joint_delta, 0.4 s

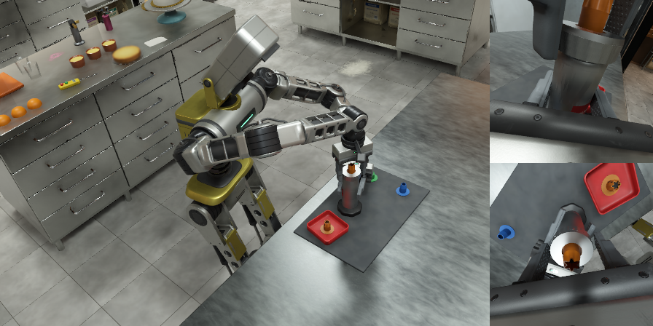R joints 119 3 -116 75 -54 77 102, 465 20 167, 0 0 -100, -66 -75 0, 69. L joints 53 44 -73 97 -26 30 -94, 467 2 102, 17 -98 -8, -99 -17 0, 51. Torso joints 436. Base. Camera 825 -1008 1157, -45 61 -65, 85 51 -12

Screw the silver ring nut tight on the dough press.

R460516563499437541048500 L503500498501499498503490 T499 B500500500
